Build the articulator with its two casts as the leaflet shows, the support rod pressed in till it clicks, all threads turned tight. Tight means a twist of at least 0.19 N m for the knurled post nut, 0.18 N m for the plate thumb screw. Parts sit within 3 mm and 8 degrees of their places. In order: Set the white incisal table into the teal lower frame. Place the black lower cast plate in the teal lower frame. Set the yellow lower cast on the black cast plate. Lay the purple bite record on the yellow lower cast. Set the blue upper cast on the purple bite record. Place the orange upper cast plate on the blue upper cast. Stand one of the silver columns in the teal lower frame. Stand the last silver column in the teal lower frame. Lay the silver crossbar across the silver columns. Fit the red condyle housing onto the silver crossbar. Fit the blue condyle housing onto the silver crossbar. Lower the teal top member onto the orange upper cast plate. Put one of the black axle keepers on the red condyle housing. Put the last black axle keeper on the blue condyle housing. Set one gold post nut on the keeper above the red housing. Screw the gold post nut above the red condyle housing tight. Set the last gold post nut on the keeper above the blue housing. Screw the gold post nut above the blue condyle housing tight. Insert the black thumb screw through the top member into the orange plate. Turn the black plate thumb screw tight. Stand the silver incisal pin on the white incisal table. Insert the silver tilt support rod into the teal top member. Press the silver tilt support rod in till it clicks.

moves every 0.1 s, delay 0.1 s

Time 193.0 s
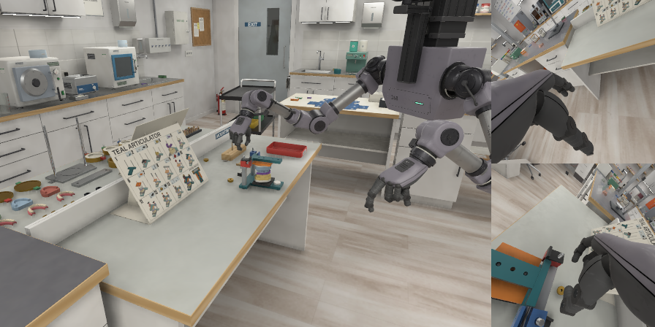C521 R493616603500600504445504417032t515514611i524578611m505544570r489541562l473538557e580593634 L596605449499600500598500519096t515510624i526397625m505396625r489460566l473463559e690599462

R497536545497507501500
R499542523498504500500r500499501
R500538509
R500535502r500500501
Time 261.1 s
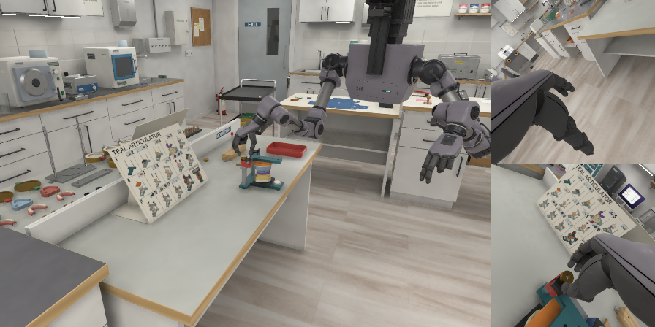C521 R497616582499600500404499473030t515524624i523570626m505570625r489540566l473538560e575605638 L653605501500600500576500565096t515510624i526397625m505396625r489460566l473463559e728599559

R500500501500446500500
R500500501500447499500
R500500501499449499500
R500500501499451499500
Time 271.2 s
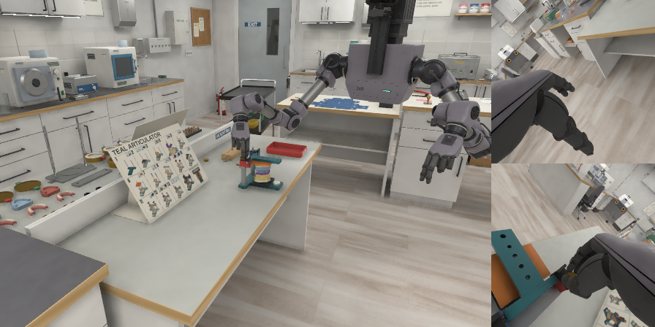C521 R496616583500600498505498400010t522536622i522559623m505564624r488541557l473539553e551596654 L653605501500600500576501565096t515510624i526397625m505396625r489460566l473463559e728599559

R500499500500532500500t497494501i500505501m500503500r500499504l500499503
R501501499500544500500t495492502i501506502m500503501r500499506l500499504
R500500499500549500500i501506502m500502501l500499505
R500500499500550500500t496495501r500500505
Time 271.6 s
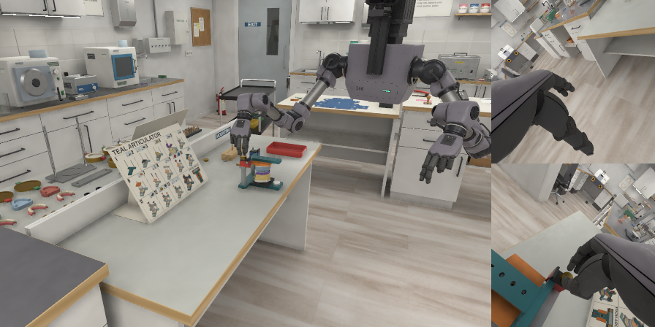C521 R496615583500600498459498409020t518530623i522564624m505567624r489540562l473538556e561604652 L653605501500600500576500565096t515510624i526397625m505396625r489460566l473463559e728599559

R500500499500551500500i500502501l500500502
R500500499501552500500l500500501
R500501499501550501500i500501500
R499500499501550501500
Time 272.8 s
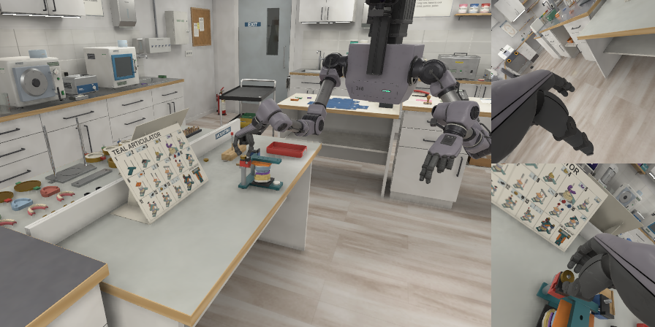C521 R496616583498600501409498541025t515527624i522567625m505567625r489540566l473538559e575596625 L653605501500600500576500565096t515510624i526397625m505396625r489460566l473463559e728599559

R500505500500500500500t500504500i500496500m500496500
R500504500500501500500
R500501500500498500500t500503500i500496500m500496500
R500500500500484500500t500503500i500501500m500501500
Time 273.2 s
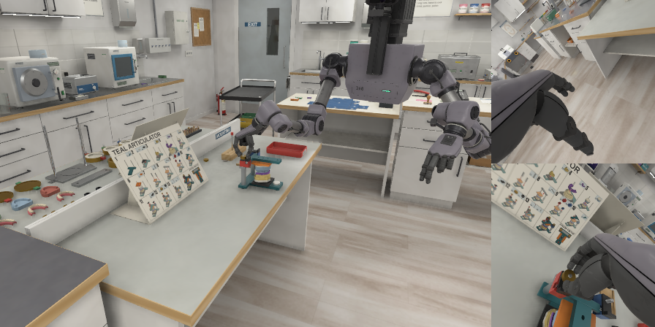C521 R495618583498600501409498542019t515530624i522564625m505564625r489540566l473538559e575597625 L653605501500600500576500565096t515510624i526397625m505396625r489460566l473463559e728599559

R501501500500468500500t500503500
R501501501500457500500t500505499i500497499m500497499
R501501501500451500500r500500498l500500498
R500501500500449500500m500495499
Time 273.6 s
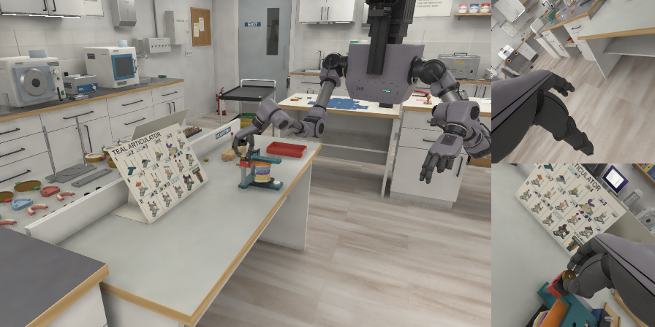C521 R496618583498600500400498495017t516532624i522564625m505564625r489540566l473538559e576604635 L653605501500600500576500565096t515510624i526397625m505396625r489460566l473463559e728599559

R501501500500449500500t499504499i500497500r500500497l500500498
R501501501500449500500r500501498l500501498
R501502501500448499500t499505499r500501498
R501502501500448499500t499504499i500498500m500497499r500501498
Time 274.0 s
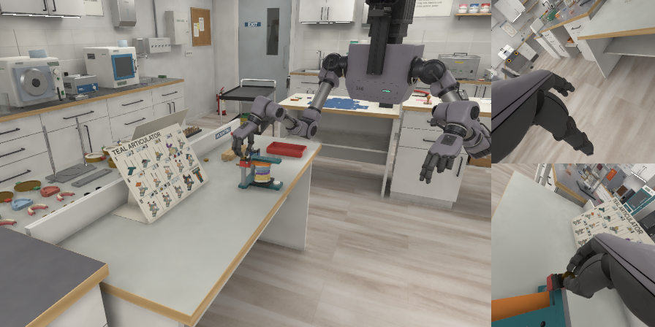C521 R496617582498600499436499423011t517535623i522560625m505562624r489541562l473538556e566606649 L653605501500600500576500565096t515510624i526397625m505396625r489460566l473463559e728599559

R500503502500449499500t499505498i500498499m500497499l500500499
R499503503499453499500t498506498i500498499m500496499r500500498l500500498
R498502502499460499500t498507498i500498499m500495498
R498502502500475499500t496508497r500501498
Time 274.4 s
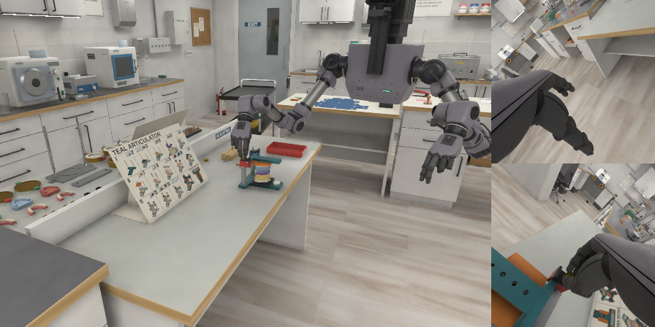C521 R496617583500600498491498400009t521535623i521558624m505561624r488541560l473539555e553598655 L653605501500600500576500565096t515510624i526397625m505396625r489460566l473463559e728599559

Rt495509497i500498499l500501499
R498502501500498500500t495509496m500495498r500501498l500501499
Rt495510496i500498499l500501498
Rt495511496m500494498
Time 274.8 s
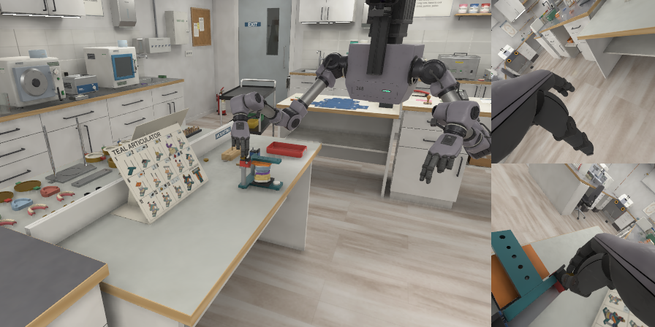C521 R497618583500600498507498400007t522536622i521556623m505561624r488542558l472540553e552597655 L653605501500600500576500565096t515510624i526397625m505396625r489460566l473463559e728599559

R498500500t496511496i500498500r500500499
R498496500t495507498i500501501m500496499r500499501l500499501
R498493500501498500500t494498501i501506502m500501501r500499505l500499504
R497492500501485500500t493492502i501510502m500505501r500498507l500500506
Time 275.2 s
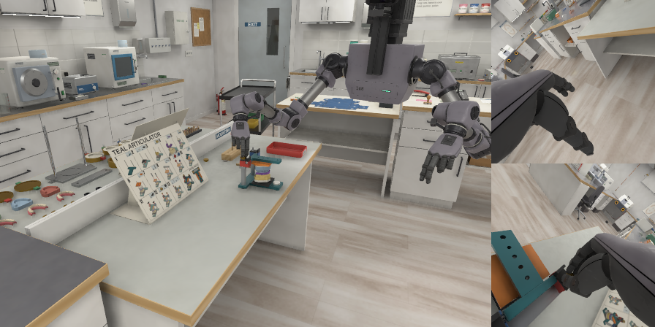C521 R497617583500600498508498400006t520537622i521557624m505561624r488541559l473539553e551597654 L653605501500600500576500565096t515510624i526397625m505396625r489460566l473463559e728599559

R497495500500470500500t495490502r500498507l500499505
R498499501500459499500r500499504l500499504
R499501501501455500500i500502500r500500502
R499501500500456500500
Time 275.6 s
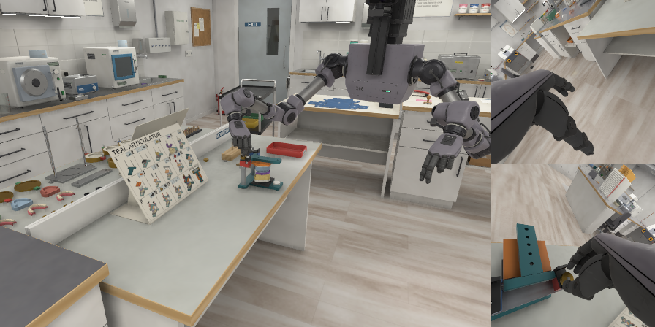C521 R496616583501600499563499422023t515528624i522566625m505566625r489540566l473538559e544584645 L653605501500600500576500565096t515510624i526397625m505396625r489460566l473463559e728599559

R500504500500461500500
R501503500500475500500
hold
hold
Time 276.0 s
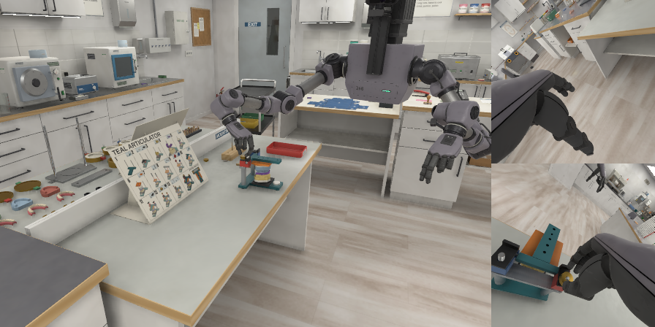C521 R496616583502600498583498444023t515528624i522566625m505566625r489540566l473538559e541572635 L653605501500600500576500565096t515510624i526397625m505396625r489460566l473463559e728599559

hold
R500494500501504500500t500499500i500501500m500502500
R500489501500508500500t500495500i500505500m500505500
R499491502500517500500t500492500i501508500m500508500
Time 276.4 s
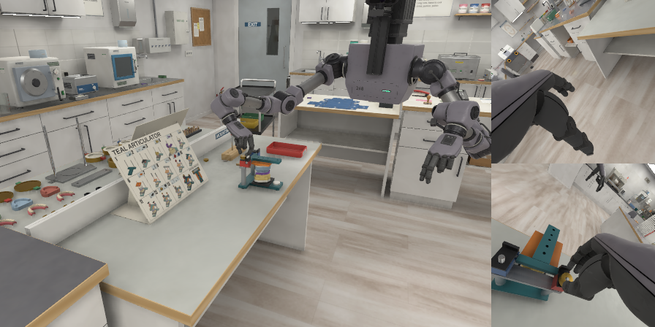C521 R496614583501600499580498440026t515527624i522567625m505568625r489540566l473538559e542574636 L653605501500600500576500565096t515510624i526397625m505396625r489460566l473463559e728599559

R500497502500526500500t500491500i501509500m500509500
R501501502500532500500m500506500
R501501503500535500500
R500500503499536500500
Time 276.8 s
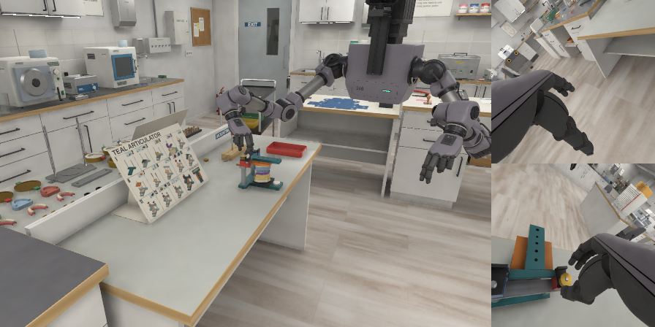C521 R496613584500600499547499412043t515518624i523576625m505576625r489540566l473538559e545587648 L653605501500600500576500565096t515510624i526397625m505396625r489460566l473463559e728599559

R500500502499535500500
R500500502499535500500
R500500502500535499500
R500501502500535499500
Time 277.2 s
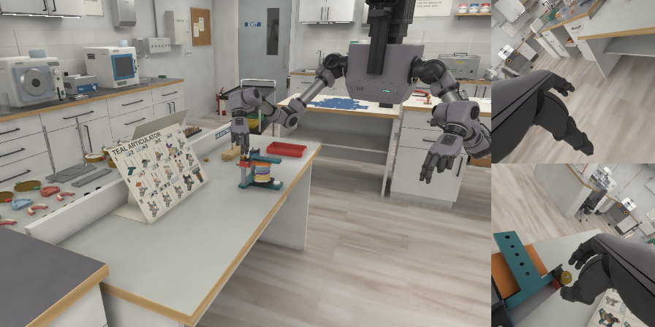C521 R496613585500600499498499400043t515518624i523576625m505576625r489540566l473538559e551597657 L653605501500600500576500565096t515510624i526397625m505396625r489460566l473463559e728599559

R501501502500536500500
R501500502500535500500
R501500502500535500500
R500500502501535500500
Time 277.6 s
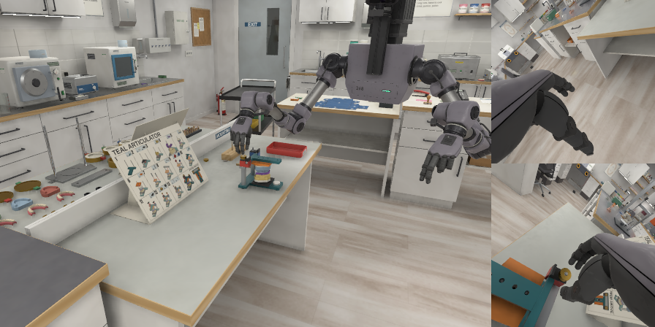C521 R496613586500600498444498418043t515518624i523576625m505576625r489540566l473538559e560604655 L653605501500600500576500565096t515510624i526397625m505396625r489460566l473463559e728599559

R500501502501535500500
R500500502501535500500
R500501502501535499500
R500501502501535499500
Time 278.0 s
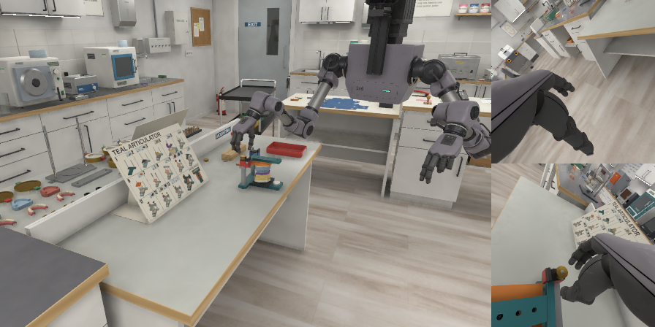C521 R496613587500600499413499450043t515518624i523576625m505576625r489540566l473538559e570606646 L653605501500600500576500565096t515510624i526397625m505396625r489460566l473463559e728599559

R500500501501535500500
R500500501501534500500
R500501501501530499500
R500505501501522499500
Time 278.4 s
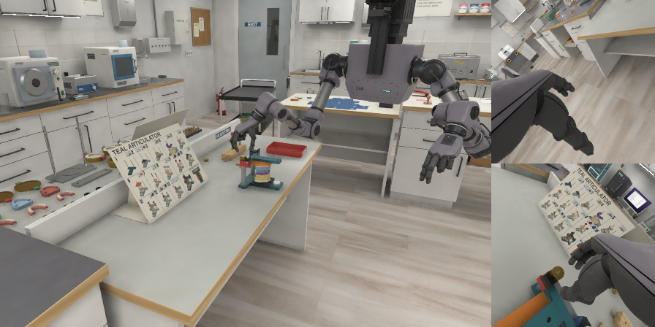C521 R496613588500600499400500496043t515518624i523576625m505576625r489540566l473538559e575604636 L653605501500600500576500565096t515510624i526397625m505396625r489460566l473463559e728599559

R500511501501514500500
R501516500
R501517500501503500500
R501511500500504500500
